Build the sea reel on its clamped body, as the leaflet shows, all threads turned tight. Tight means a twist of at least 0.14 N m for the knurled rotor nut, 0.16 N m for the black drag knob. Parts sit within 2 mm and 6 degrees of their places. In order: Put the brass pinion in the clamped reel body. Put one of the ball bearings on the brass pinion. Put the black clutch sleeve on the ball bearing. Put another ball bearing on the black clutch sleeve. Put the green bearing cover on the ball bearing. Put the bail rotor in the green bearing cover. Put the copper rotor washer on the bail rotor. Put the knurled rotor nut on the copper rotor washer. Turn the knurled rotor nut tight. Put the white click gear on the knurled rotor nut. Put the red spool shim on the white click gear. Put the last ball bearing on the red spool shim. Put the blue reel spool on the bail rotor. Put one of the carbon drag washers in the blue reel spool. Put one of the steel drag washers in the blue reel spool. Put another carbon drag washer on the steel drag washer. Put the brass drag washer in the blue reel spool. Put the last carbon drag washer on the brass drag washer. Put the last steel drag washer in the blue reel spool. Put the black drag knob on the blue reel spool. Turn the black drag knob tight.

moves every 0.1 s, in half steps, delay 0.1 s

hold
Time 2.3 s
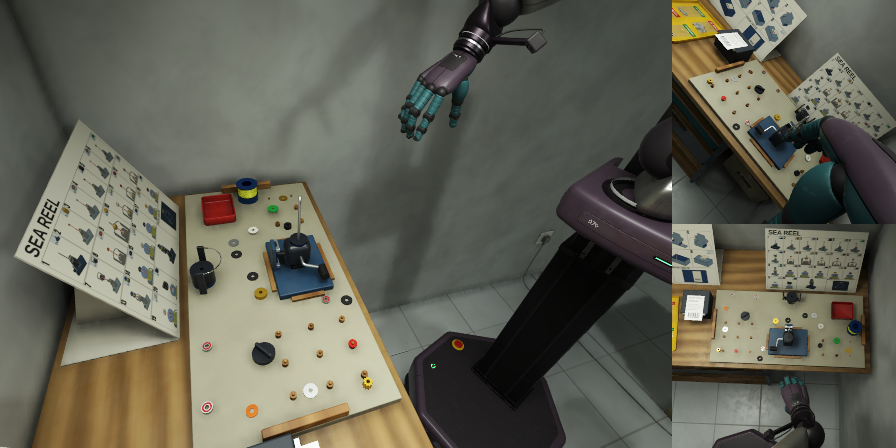C540 R559571414500600500421500439096t515488623i521606624m504606625r487607622l472604602e641472394

R502498501
hold
Re503506497
Re506512496
Re509518493
Re511520494
Re512524492
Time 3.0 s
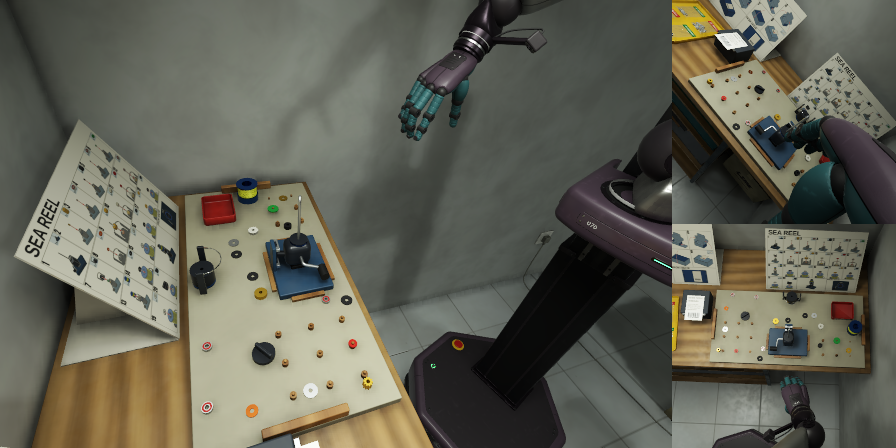C540 R560571414500600500421500439096t515488623i521606624m504606625r487607622l472604602e643474394

Re513528490
Re515532489
R501498498e515536489
Re518540488
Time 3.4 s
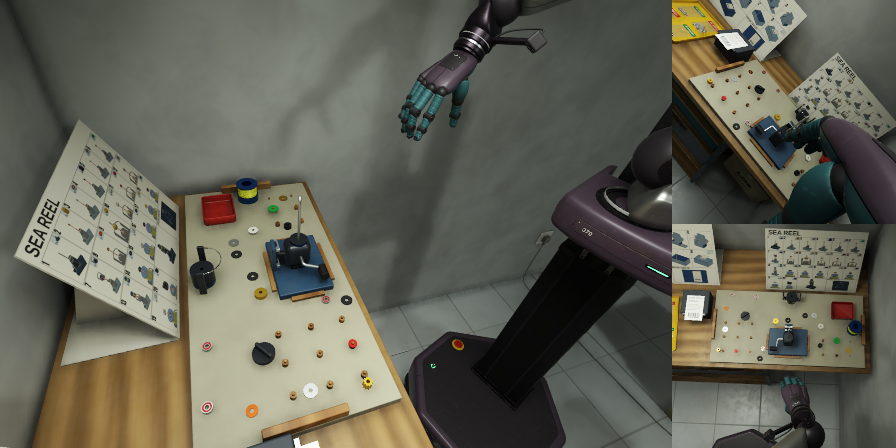C540 R560571414500600500421500439096t515488623i521606624m504606625r487607622l472604602e645479392

Re518544488
R500498500e518548488
Re518552488
Re518554488
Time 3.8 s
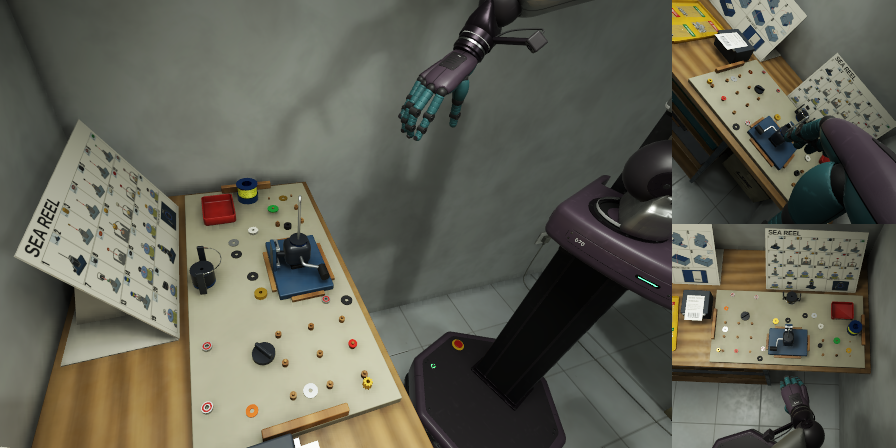C540 R559571414500600500421500439096t515488623i521606624m504606625r487607622l472604602e647486390

Re518556488
Re515556489
Re514556491
Re512556492
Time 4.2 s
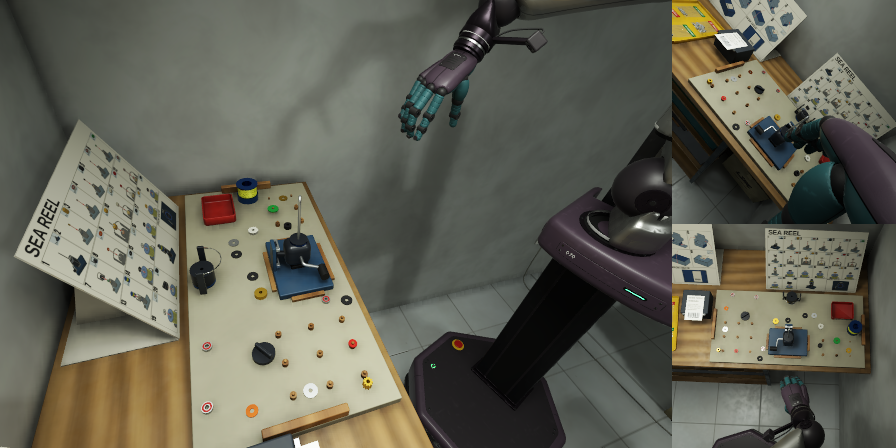C540 R559571414500600500421500439096t515488623i521606624m504606625r487607622l472604602e650495388

R502498501e512556492
Re511556494
Re508556495
Re508556495
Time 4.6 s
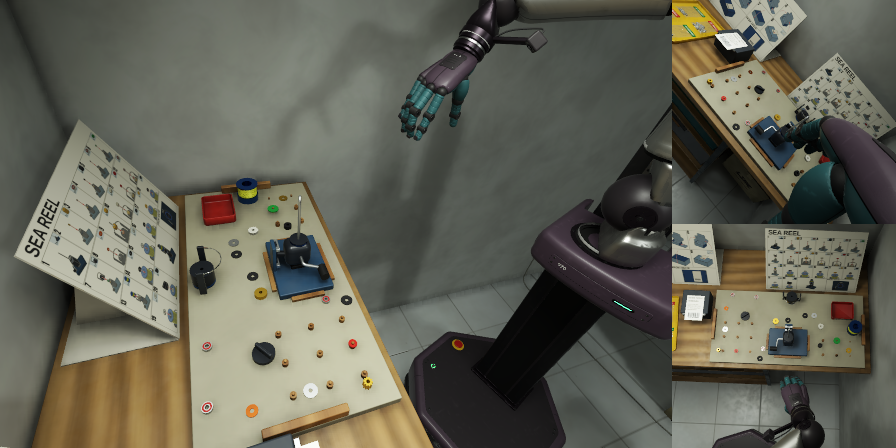C540 R559571414500600500421500439096t515488623i521606624m504606625r487607622l472604602e652503387

Re506556496
Re506556496
Re503556497
Re503556499
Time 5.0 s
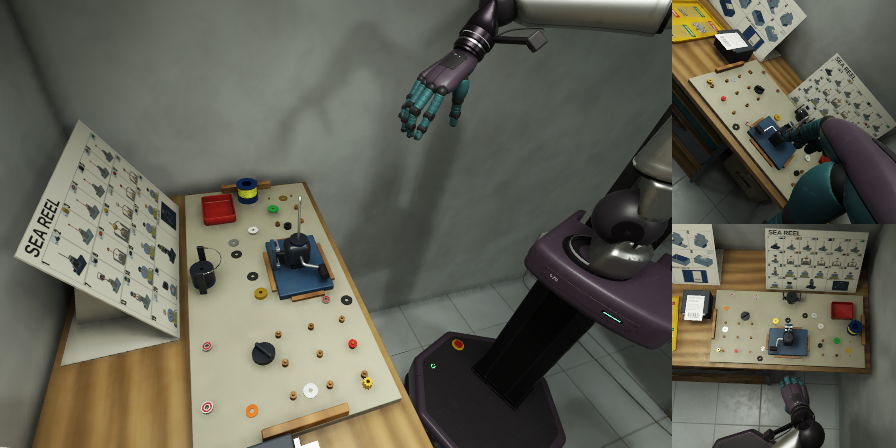C540 R559571414500600500421500439096t515488623i521606624m504606625r487607622l472604602e652510387

Re501556498
Re500556500
Re500556500
Re497556501
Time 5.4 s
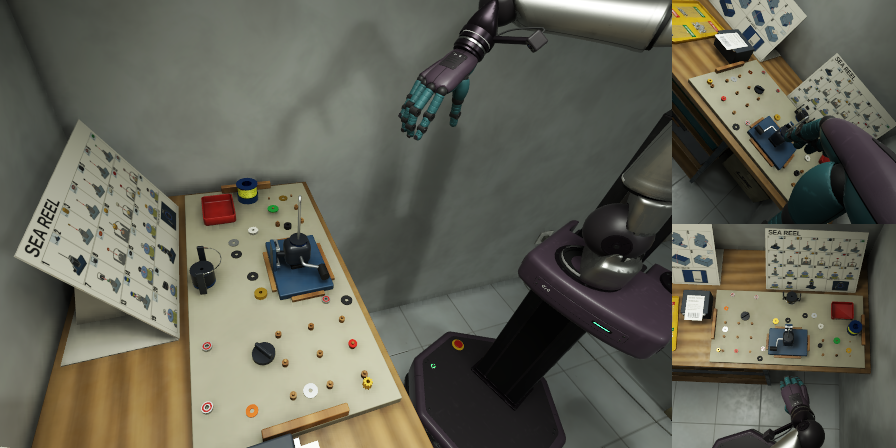C540 R559571414500600500421500439096t515488623i521606624m504606625r487607622l472604602e653520387

R502502501e497556501
Re497556503
Re494556504
Re494548504
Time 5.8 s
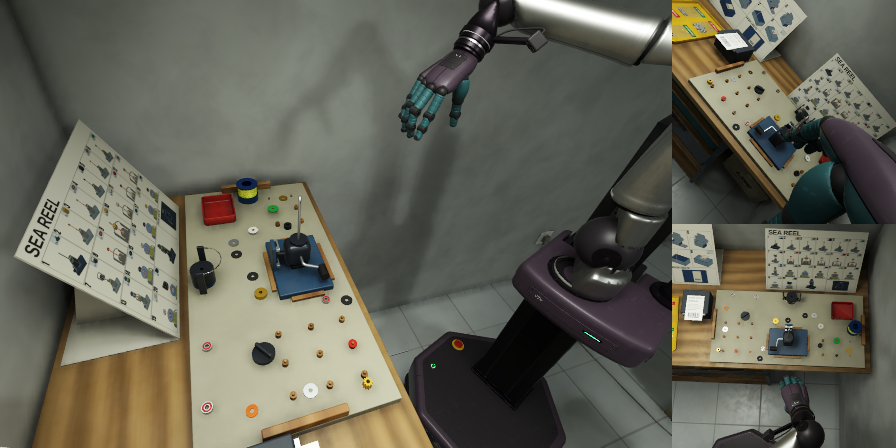C540 R560571414500600500421500439096t515488623i521606624m504606625r487607622l472604602e652529387

Re494540504
Re497532503
Re497526503
hold
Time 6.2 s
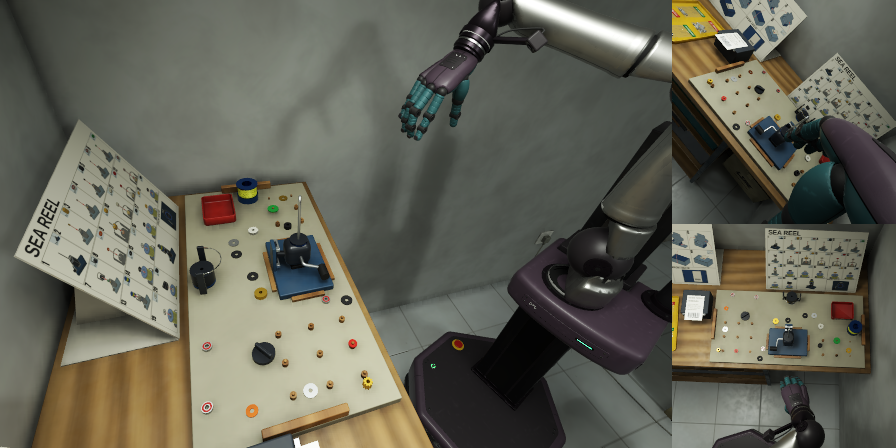C540 R560571414500600500421500439096t515488623i521606624m504606625r487607622l472604602e652535387

R500502500e497516501
Re497512501
hold
hold
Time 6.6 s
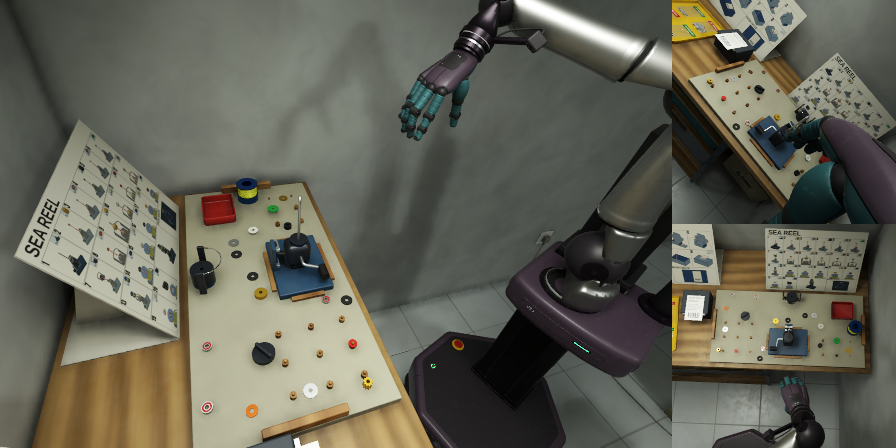C540 R560571414500600500421500439096t515488623i521606624m504606625r487607622l472604602e651537388

hold
hold
B501497500
B504487500
B509473500
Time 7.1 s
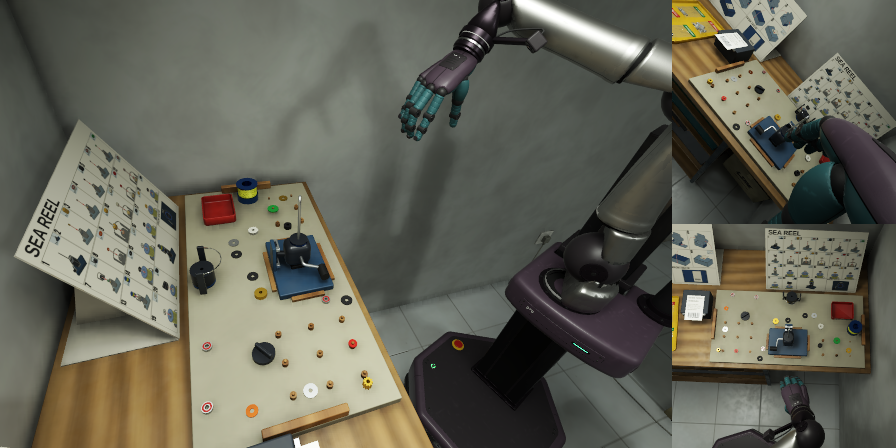C540 R559571414500600500421500439096t515488623i521606624m504606625r487607622l472604602e651537388

B513459500
B516449500
B518443500
B519442500
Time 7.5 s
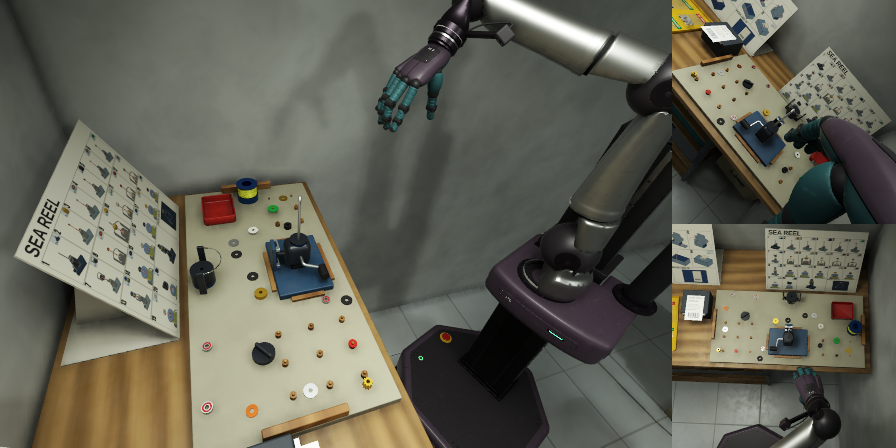C540 R543571425500600500421500439096t515488623i521606624m504606625r487607622l472604602e632537401

B519444500
B516450500
B513459500
B509471500
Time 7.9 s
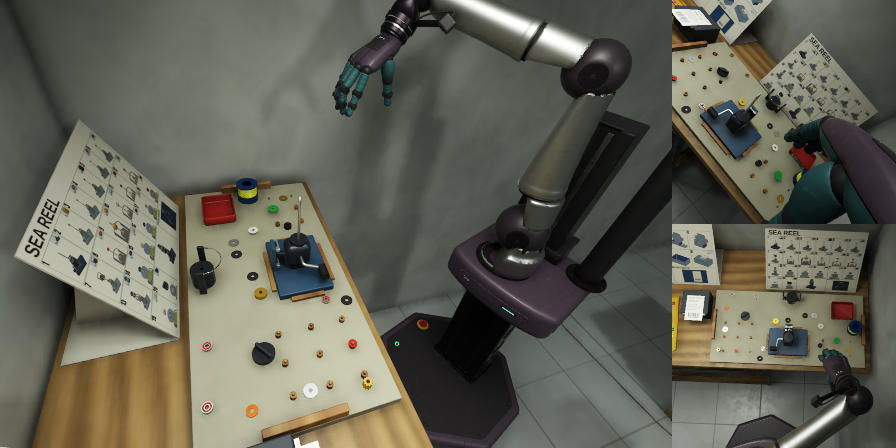C540 R523571439501600500421500439096t515488623i521606624m504606625r487607622l472604602e614537413

B505486500
hold
hold
hold
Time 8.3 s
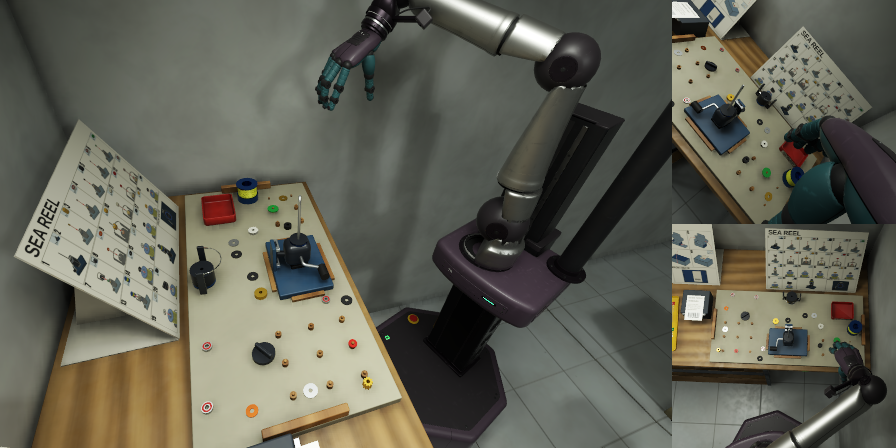C540 R518571442501600500421500439096t515488623i521606624m504606625r487607622l472604602e611537415

hold
hold
hold
hold
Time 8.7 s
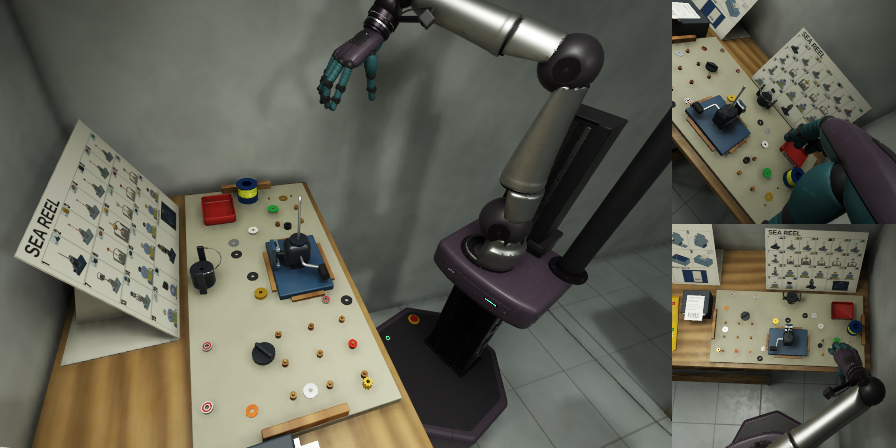C540 R519571442500600500421500439096t515488623i521606624m504606625r487607622l472604602e611537415

hold
Ri499500500m500490500r500497501
Ri497500500m500466493r500476499l501488505
Ri495500500m501445471r501442481l505457504
Ri495500500m502450457r502440455l507437481
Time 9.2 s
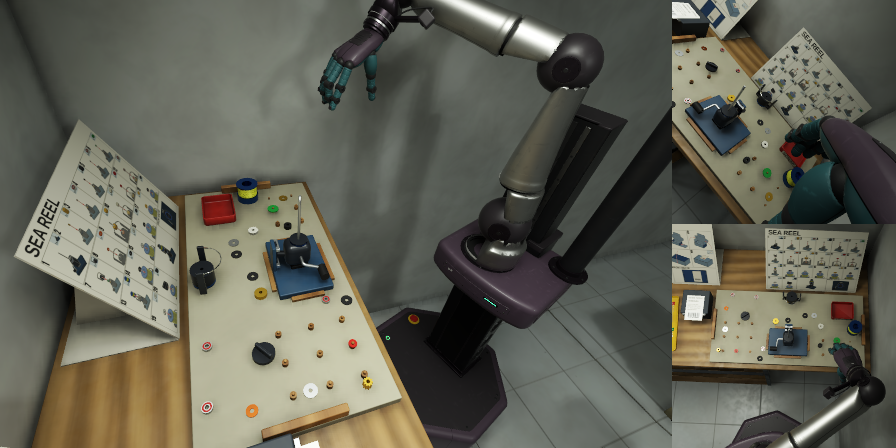C540 R519571442500600500421500439086t515488623i518605624m504571617r487578620l473588608e611537415

Rm502472461r502461450l505449456
Rm501492479l503477458
Rm501497492r501499488
Rm500500495l500501491
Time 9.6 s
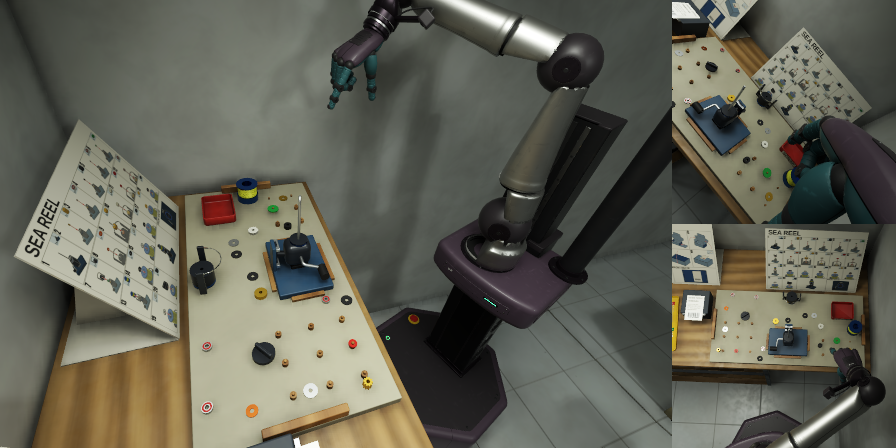C540 R519571442500600500421500439072t515488623i515605624m506544578r490540571l479538565e611537415

Rm500500496r501500498l500501496
R501498496t500506502i500488502r500500496l500501497
R502494479498500499500t500512501i500483498
R505494455496500499500t500511501i500484496
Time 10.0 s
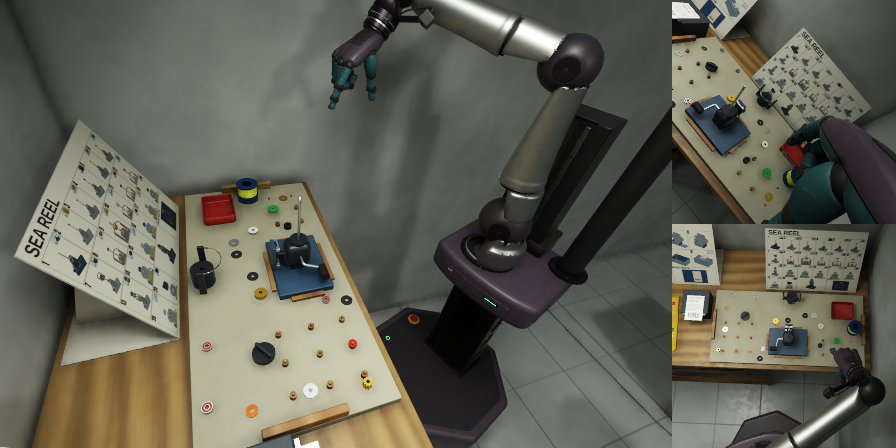C540 R519571441500600500421500439061t515493625i515594625m506544575r490540567l478539560e611537415

R508506419495500496500t500511499i500487487
R512524393493500495500t500509495i501488485
R512544374494500493500t500511488i501489488
R513556368491500495500t500512483i501490494
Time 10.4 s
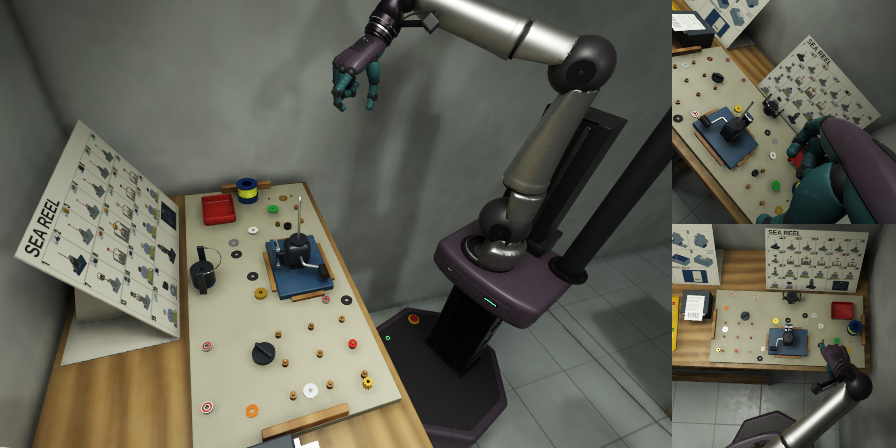C540 R520572430502600497421500439040t515506622i516578611m506544575r490540566l478539560e614537413

R513564368491498495500t500510487i501492499
R512568370491498495500t501512493
R514570370491498495500t501510498
R514572370491500495500t501504498i501495498m500500499r500501499l500500499
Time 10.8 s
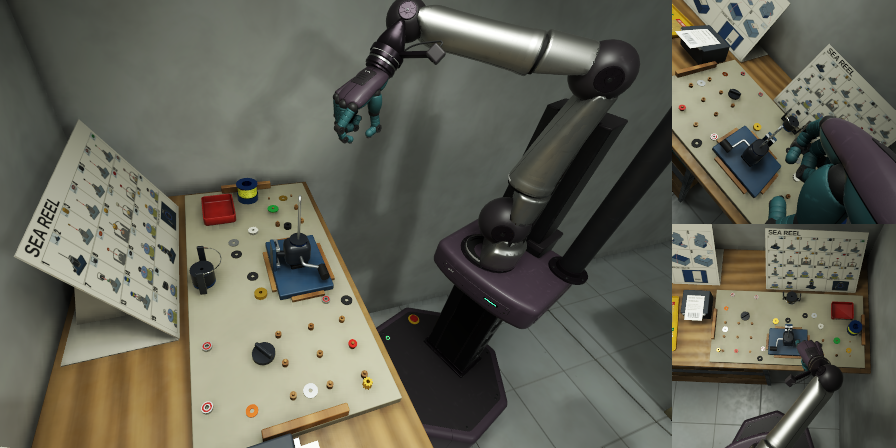C540 R522584407506600493422500438019t516522607i517569608m506544575r490540566l478539560e623537408

R514572370491500495500t500501500i500499500m500500499
R513574372491500495500m500500499
R511574371491500495500t500501500i500499500m500500501
R512574374491500495500t501507497i501493497m500500498r500500498l501500498
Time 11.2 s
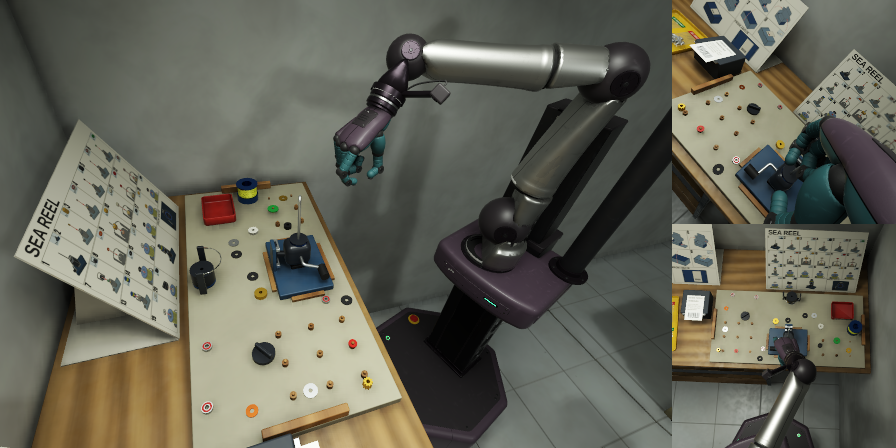C540 R524595386509599488422500438017t516523607i517567608m506544574r490541566l478539559e626537408

R512576374493500495500t501503500i500501500m500500501r500500501l501500500
R512576374493500495500
R512578374491500495500
R512578374491500495500t500499500
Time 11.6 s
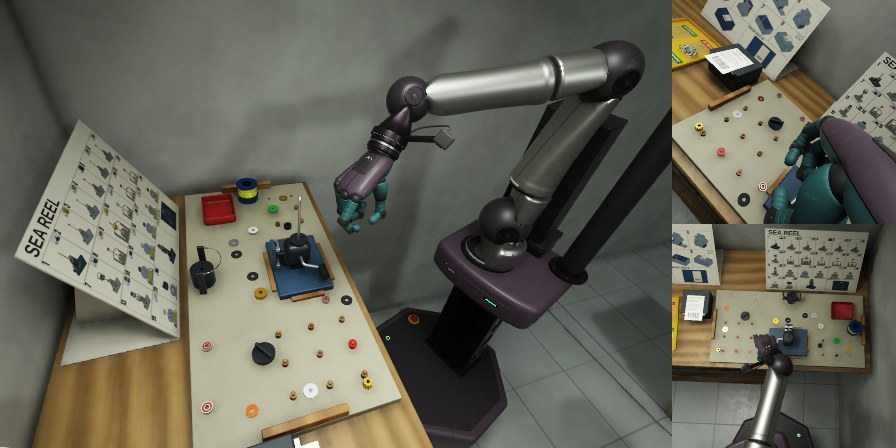C540 R526607367513598485422501438014t517526607i517568608m506543574r490541566l479539559e623537410

R512580376491500495500
R514582377491498495500
R513582378491498495500
R512586380491500495500
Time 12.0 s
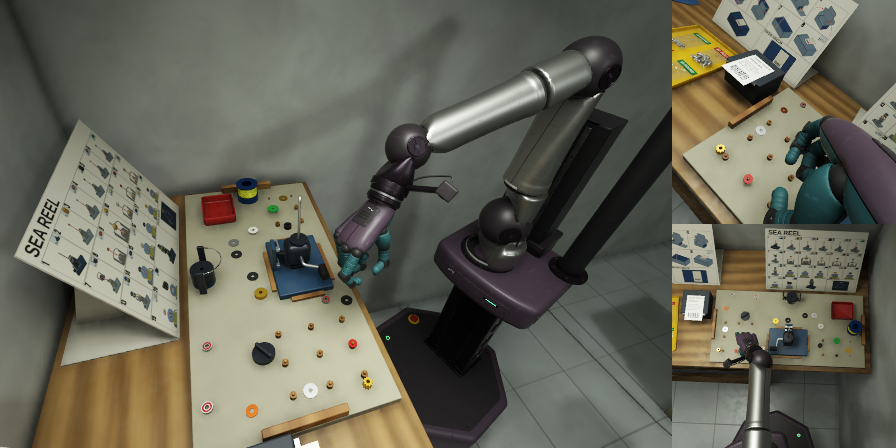C540 R528619347516597481422501437015t517526606i517568608m506544575r490541566l479539559e613537412

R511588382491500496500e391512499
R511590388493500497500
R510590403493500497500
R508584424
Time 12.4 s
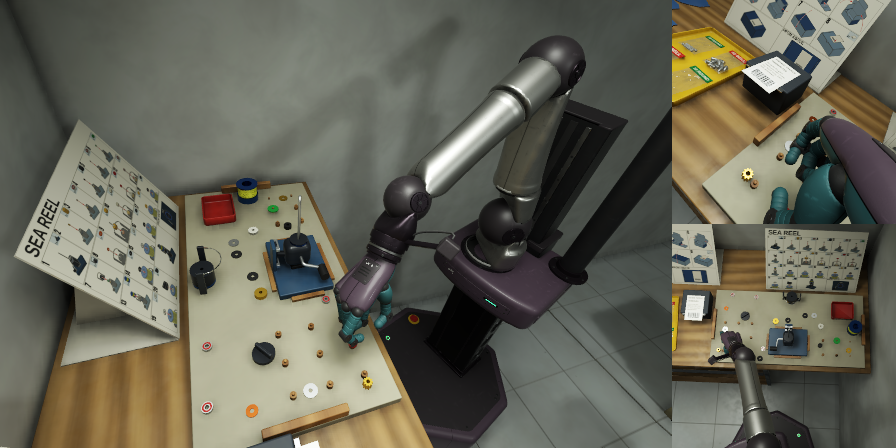C540 R530633330519596478422501437015t517526606i517568608m506544575r490541566l479539559e596539411

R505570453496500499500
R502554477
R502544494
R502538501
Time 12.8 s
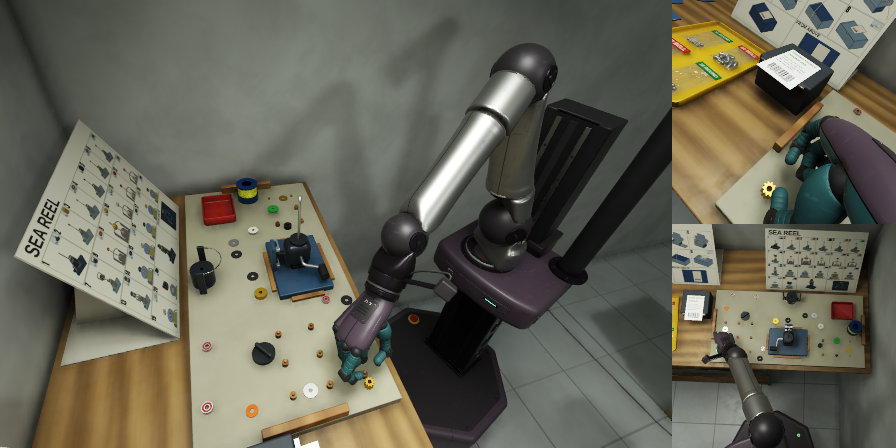C540 R530642323520595476422500437015t517526606i517568608m506544575r490541566l479539559e588541408

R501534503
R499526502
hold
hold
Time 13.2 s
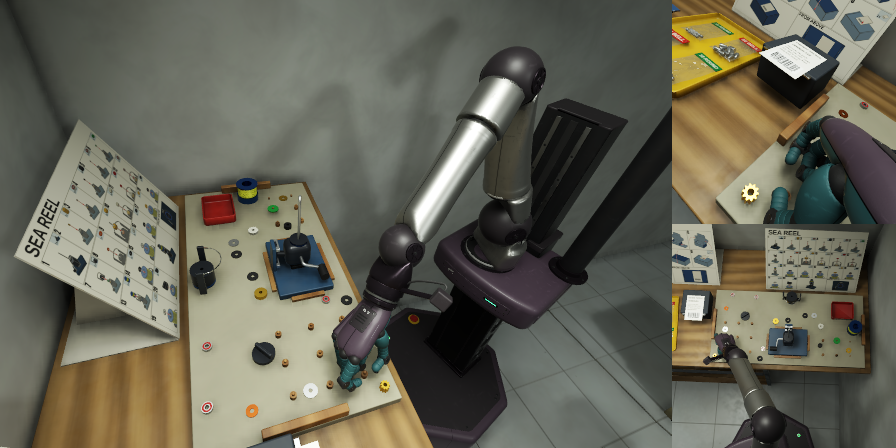C540 R530648323520595476422500437015t517526606i517568608m506544575r490541566l479539559e583543408

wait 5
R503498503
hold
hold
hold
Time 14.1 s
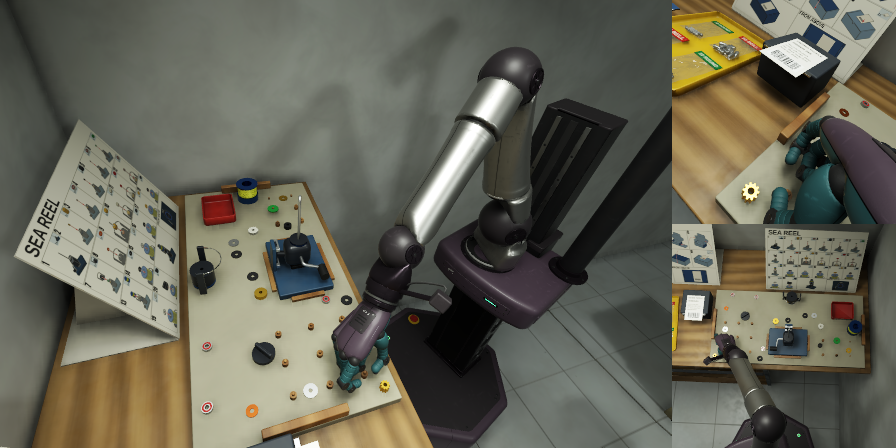C540 R530648324519595476422500437015t517526606i517568608m506544575r490541566l479539559e583543408

hold
R504494501500492500500
R508488501500484500500
R513488499500470500500
R516488498500460500500
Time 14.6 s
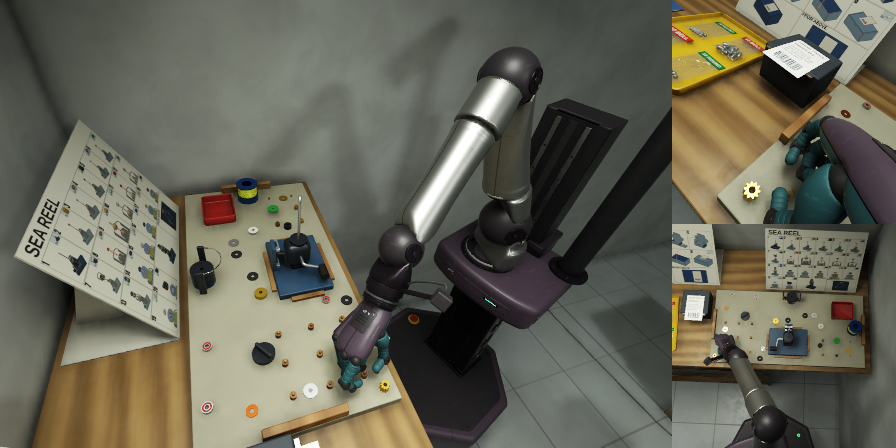C540 R531647324520595477424500435015t517526606i517568608m506544575r490541566l479539559e583543409

R518492498498454499500
R520494497498450499500
R520496497498448499500
R520498497500448500500
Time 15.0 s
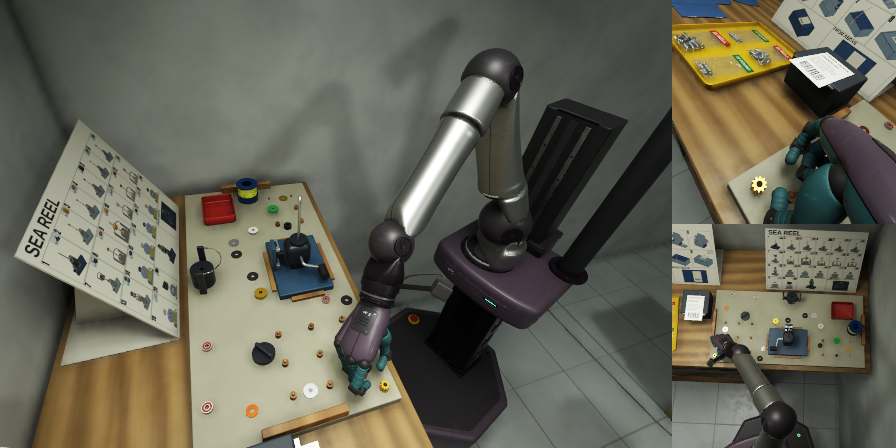C540 R533646323525595482440500420015t517526606i517568608m506544575r490541566l479539559e577546414

R520500497500448500500
R522502498500448500500
R518508498498456499500
R515510499498464499500
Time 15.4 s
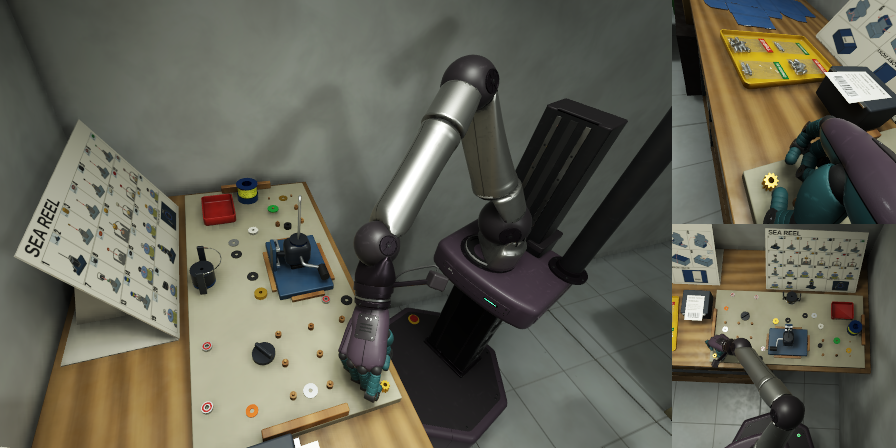C540 R537646323529595491468500405015t517526606i517568608m506544575r490541566l479539559e567551418

R511510500
R506506500500488500500
hold
hold
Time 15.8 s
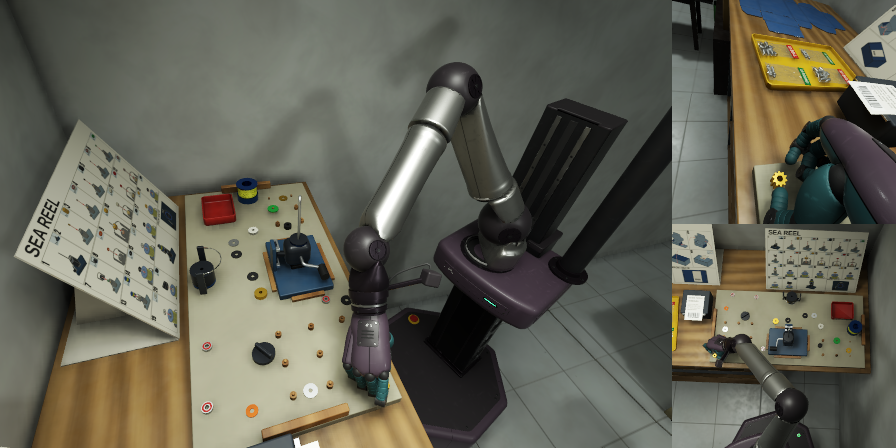C540 R539648323530595494480500402015t517526606i517568608m506544575r490541566l479539559e564554418

hold
R502506501
R500512500
R501518498
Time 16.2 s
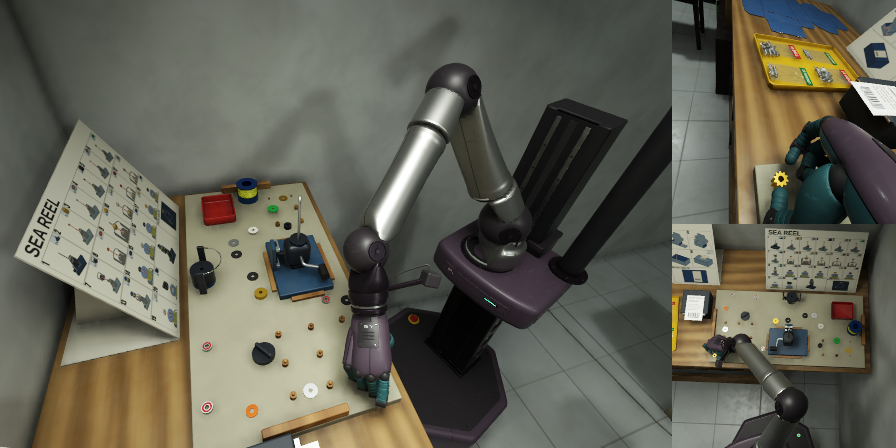C540 R539648322530595494481500402015t517526606i517568608m506544575r490541566l479539559e564554418

R500522500
R502520501
R502516501
R502510501
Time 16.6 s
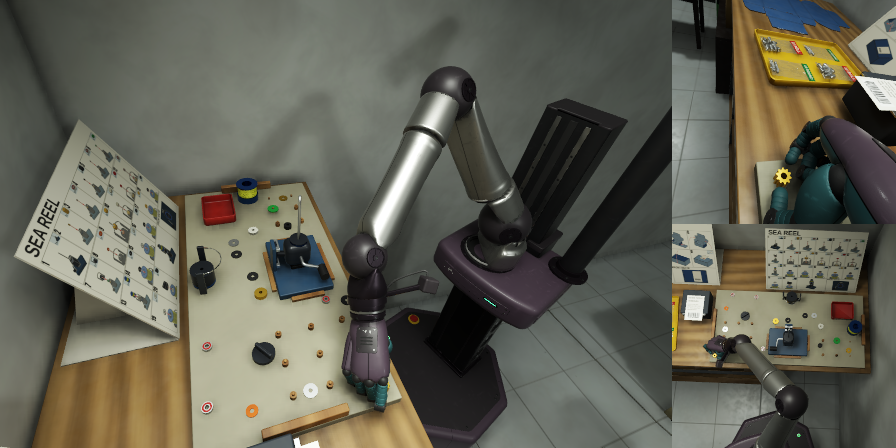C540 R539652322530595494481500402015t517526606i517568608m506544575r490541566l479539559e561556418

hold
hold
Rt500505500i500495500
R501500503
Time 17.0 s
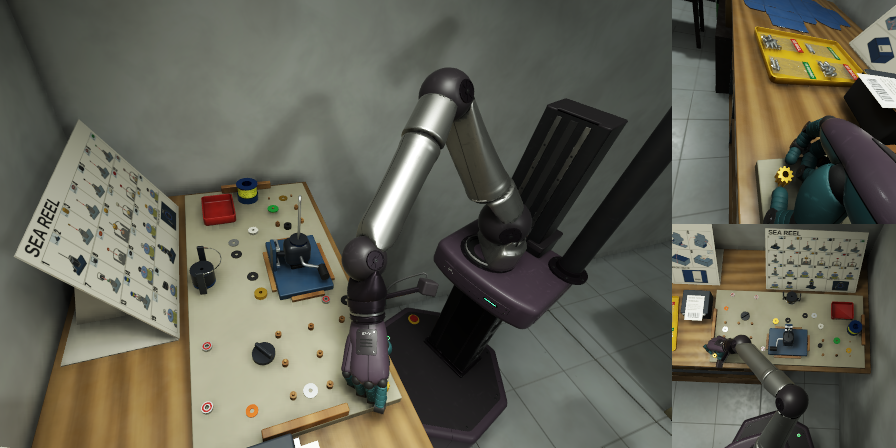C540 R539653322530595494481500402014t517527606i517567608m506544575r490541566l479539559e561556417

hold
Ri500495500
Rt500501500i500495500
Rt500501500i500495500
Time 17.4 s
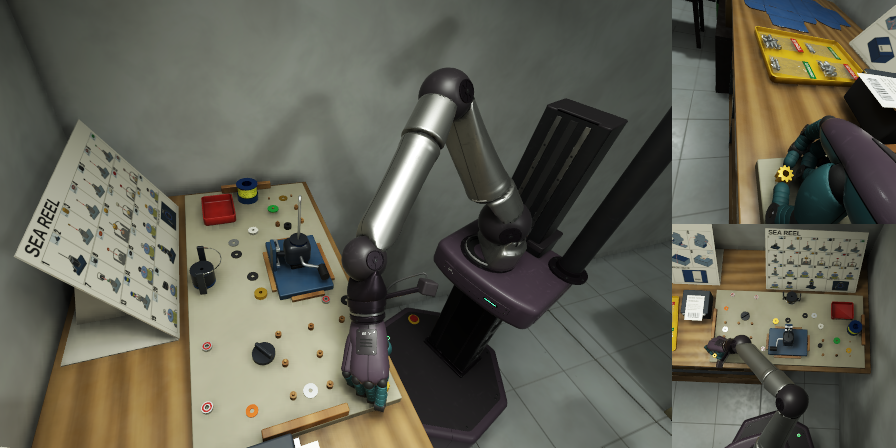C540 R539653322530595494481500402006t517531606i518561608m506543574r490541566l479539559e561556418

Rt500503500i501495500
Rt500504500i501495500
Rt500500499i500499499
Rt501502498i501497497m500500498r500500498l500500499
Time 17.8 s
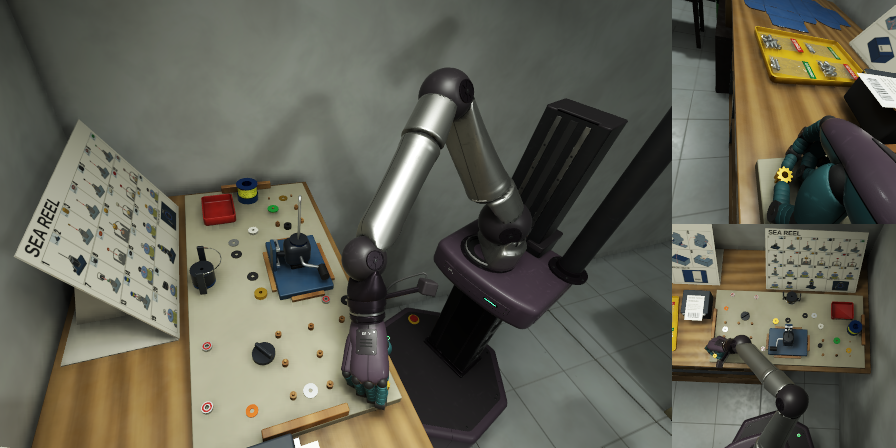C540 R539653322530595494481500402004t517532607i519558609m506543575r490541566l479539559e561556418

R502500501t501504498i501496497m500500497r500500497l500500497
Rm500500497
Ri500495498m500500497r500500497
Rm500500497r500500497l501501498
